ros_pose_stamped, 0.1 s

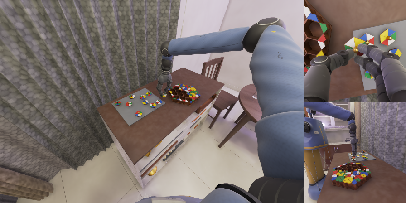R 843 -241 104, -1 3 -100, -26 96 4, 1, tips 0 -13 175, 15 14 178, -15 8 176. Base. Head -10 42. Camera 140 -21 662, 73 -13 -67, -17 -98 0
pose: {position: {x: 0.8426, y: -0.2410, z: 0.1037}, orientation: {x: 0.132, y: -0.991, z: -0.018, w: 0.004}}
gripper: {position: 0.0013}
thumb: {thumb_x: 0.0000, thumb_y: -0.0127, thumb_z: 0.1754}
index: {index_x: 0.0152, index_y: 0.0139, index_z: 0.1780}
middle: {middle_x: -0.0152, middle_y: 0.0083, middle_z: 0.1760}
base: {forward: 0.0000, left: 0.0000, turn_left: 0.000}
head: {pan: -0.175, tilt: 0.734}

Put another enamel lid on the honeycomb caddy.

pose: {position: {x: 0.8572, y: -0.3031, z: 0.1052}, orientation: {x: -0.003, y: -1.000, z: -0.018, w: 0.002}}
gripper: {position: 0.0000}
thumb: {thumb_x: 0.0000, thumb_y: -0.0080, thumb_z: 0.1733}
index: {index_x: 0.0152, index_y: 0.0062, index_z: 0.1751}
base: {forward: 0.0001, left: 0.0000, turn_left: 0.000}
